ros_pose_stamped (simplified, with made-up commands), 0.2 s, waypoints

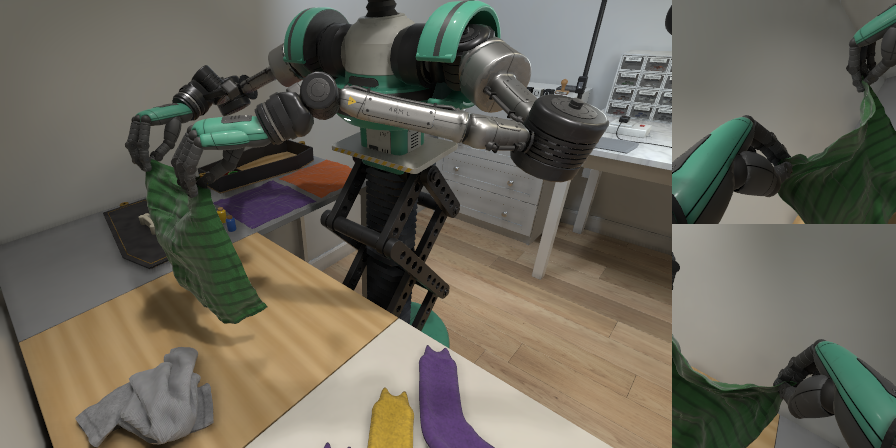R 544 -126 1079, 49 21 -85, 86 3 50, 0, tips 14 53 119, 21 57 126, 4 55 125, -12 50 122, -27 52 109. L 552 89 1103, 41 -30 -86, -70 50 -51, 0, tips 15 -48 121, 18 -59 125, 4 -57 125, -12 -52 122, -28 -53 109. Base. Camera 772 616 1330, -59 -63 -50, -71 70 -5
right_pose: {position: {x: 0.5441, y: -0.1260, z: 1.0795}, orientation: {x: 0.648, y: 0.710, z: 0.253, w: 0.111}}
right_gripper: {position: 0.0000}
right_thumb: {thumb_x: 0.0141, thumb_y: 0.0532, thumb_z: 0.1189}
right_index: {index_x: 0.0208, index_y: 0.0567, index_z: 0.1260}
right_middle: {middle_x: 0.0036, middle_y: 0.0549, middle_z: 0.1246}
right_ring: {ring_x: -0.0123, ring_y: 0.0502, ring_z: 0.1217}
right_little: {little_x: -0.0272, little_y: 0.0522, little_z: 0.1094}
left_pose: {position: {x: 0.5522, y: 0.0890, z: 1.1034}, orientation: {x: -0.443, y: 0.858, z: -0.234, w: 0.118}}
left_gripper: {position: 0.0000}
left_thumb: {thumb_x: 0.0147, thumb_y: -0.0476, thumb_z: 0.1212}
left_index: {index_x: 0.0176, index_y: -0.0595, index_z: 0.1255}
left_middle: {middle_x: 0.0036, middle_y: -0.0565, middle_z: 0.1250}
left_ring: {ring_x: -0.0124, ring_y: -0.0519, ring_z: 0.1218}
left_little: {little_x: -0.0278, little_y: -0.0534, little_z: 0.1094}
base: {forward: 0.0000, left: 0.0000, turn_left: 0.000}

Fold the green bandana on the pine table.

right_pose: {position: {x: 0.5463, y: -0.1359, z: 1.0879}, orientation: {x: 0.618, y: 0.741, z: 0.222, w: 0.140}}
right_thumb: {thumb_x: 0.0202, thumb_y: 0.0767, thumb_z: 0.1031}
right_index: {index_x: 0.0197, index_y: 0.0325, index_z: 0.1146}
right_middle: {middle_x: 0.0045, middle_y: 0.0454, middle_z: 0.1201}
right_ring: {ring_x: -0.0123, ring_y: 0.0510, ring_z: 0.1217}
right_little: {little_x: -0.0280, little_y: 0.0531, little_z: 0.1094}
left_pose: {position: {x: 0.5504, y: 0.0910, z: 1.0970}, orientation: {x: -0.442, y: 0.858, z: -0.234, w: 0.118}}
left_thumb: {thumb_x: 0.0206, thumb_y: -0.0764, thumb_z: 0.1031}
left_index: {index_x: 0.0200, index_y: -0.0357, index_z: 0.1150}
left_middle: {middle_x: 0.0051, middle_y: -0.0454, middle_z: 0.1195}
left_ring: {ring_x: -0.0124, ring_y: -0.0518, ring_z: 0.1218}
left_little: {little_x: -0.0277, little_y: -0.0533, little_z: 0.1094}
base: {forward: 0.0001, left: -0.0001, turn_left: 0.000}
